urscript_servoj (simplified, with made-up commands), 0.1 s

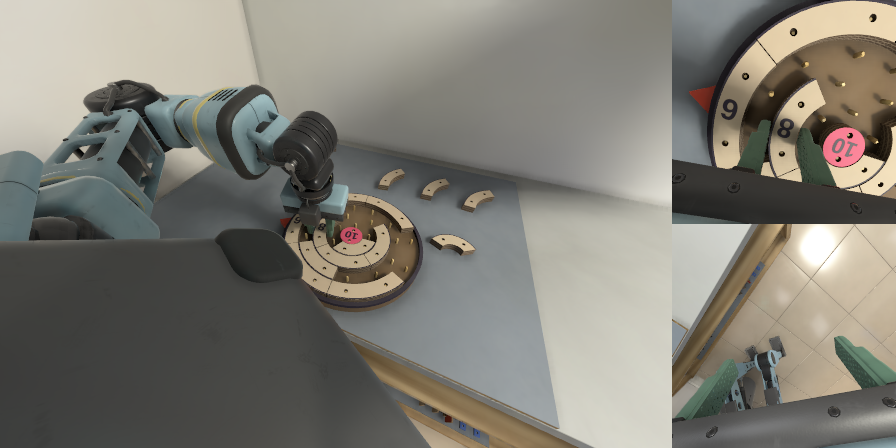R joints 154 74 -92 129 -67 104 -112, 376 -328 181, 0 0 -100, -17 -99 0, 110. L joints 131 79 -93 141 -97 92 100, 377 336 48, 12 9 -99, 62 -78 0, 32. Torso joints 267. Base. Head 52 47. Camera 205 63 407, 42 54 -73, 79 -62 0
right: servoj([2.6887, 1.2830, -1.6024, 2.2448, -1.1760, 1.8220, -1.9622])
right: rq_move(0)
left: servoj([2.2813, 1.3816, -1.6230, 2.4584, -1.6846, 1.6026, 1.7458])
left: rq_move(182)
set_torso([0.267])
set_base([0.000, 0.000, 0.0000])
set_head([0.9079, 0.8190])

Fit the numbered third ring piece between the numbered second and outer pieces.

left: servoj([2.2939, 1.3808, -1.6080, 2.4572, -1.6616, 1.6178, 1.7435])
left: rq_move(156)
